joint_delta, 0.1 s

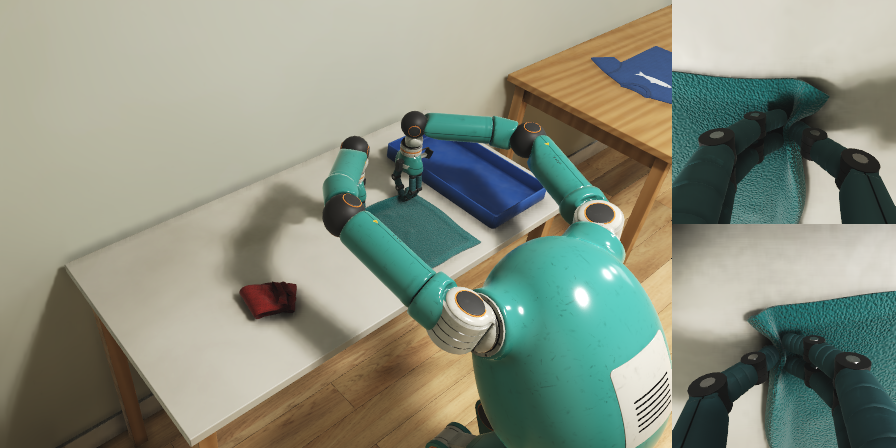R joints 119 53 -78 73 96 -90 -133, 624 -157 819, 0 0 -100, -100 1 0, 2, tips 0 -13 147, 12 7 147, -12 7 147. L joints 131 39 -95 64 -72 82 50, 624 53 820, 0 0 -100, 100 -1 0, 2, tips 0 13 147, 12 -6 147, -12 -7 147. Torso joints 319. Base. Camera -370 977 1976, 57 -50 -65, -63 -78 5

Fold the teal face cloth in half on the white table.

R503501501499500495500498t500513494i500492496m500491497 L503499501497502505499498t500490496i500506497m500507498 B500500500
